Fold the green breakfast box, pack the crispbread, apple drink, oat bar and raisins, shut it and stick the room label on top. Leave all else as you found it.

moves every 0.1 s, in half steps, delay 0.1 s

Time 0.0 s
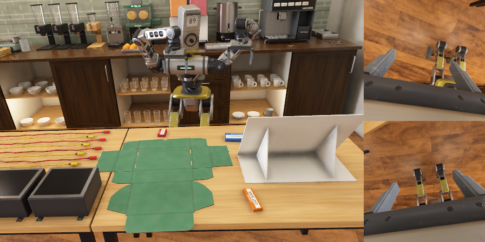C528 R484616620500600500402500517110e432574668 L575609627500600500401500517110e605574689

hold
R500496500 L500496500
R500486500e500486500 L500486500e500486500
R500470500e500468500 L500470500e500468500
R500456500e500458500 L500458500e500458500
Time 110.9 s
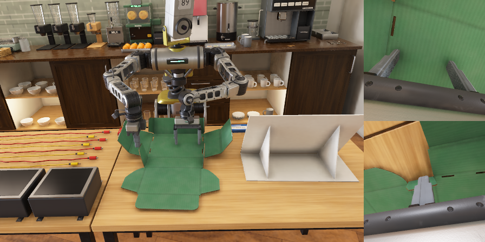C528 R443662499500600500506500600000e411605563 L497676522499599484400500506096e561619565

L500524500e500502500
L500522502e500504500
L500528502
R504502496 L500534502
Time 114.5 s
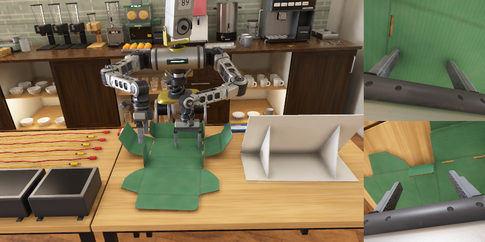C528 R451651499499599486506514599096e407600564 L497677522499598482400500506096e561619565

R497592474
R502596488 L500536502
R502568500 L500540502
R502528508 L500544502
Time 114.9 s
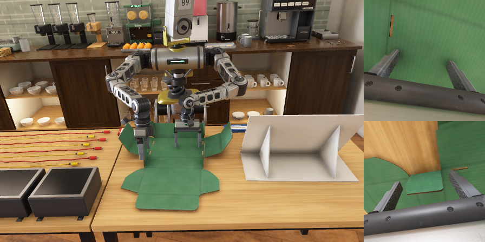C528 R450669496499599486508514599096e412608563 L497677522499598482400500506096e561619565

R500504512
R500496514
R502488518
R503482524
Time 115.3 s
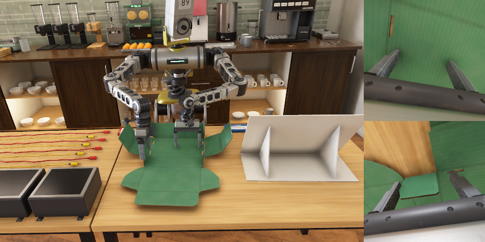C528 R450668499499599485508515598097e408609564 L497677522499598482400500506096e561620565

R503476532506500500500
R503472536508500500495
R503472540510500498500 L500540502
R503474542514500498492 L500538502
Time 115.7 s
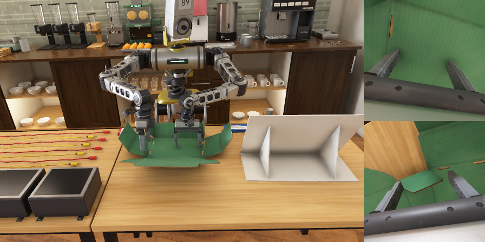C528 R451662505499599486508514599093e404606566 L497677522499598482400500506096e561620565

R503478542514500498500
R503486538512498498500
R500494522 L500536502
R500500506504500500500
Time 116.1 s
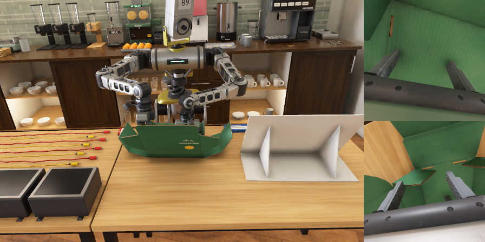C528 R451657514500600493508507599085e400604567 L497677522499598482400500506096e561620565

hold
hold
R500506506504500500500
R500506514506500500471
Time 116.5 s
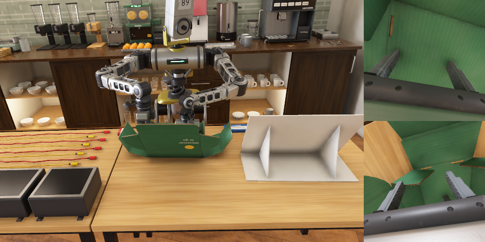C528 R451657515500600494508506599085e399604567 L497677522499598482400500506096e561620565

R500510522508500500500
R499516528508500498471
R499522526508500498500
R500524520506500500484
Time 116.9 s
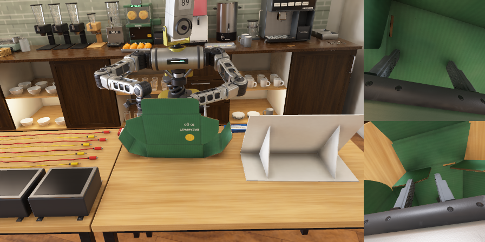C528 R451658520500600498508502600042e398604568 L497677522499598482400500506096e561620565

R500520506
R498514494
R498514490502500500488
hold
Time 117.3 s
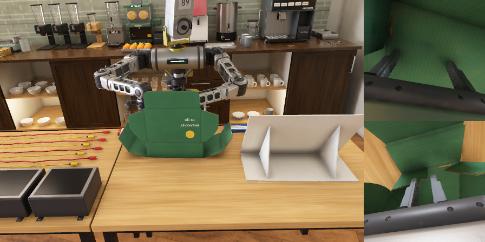C528 R451660522500600499508501600014e397605569 L497677522499598482400500506096e561620565

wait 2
L500530502
R498514494 L500524502
L500516502
L500508502
L500492500
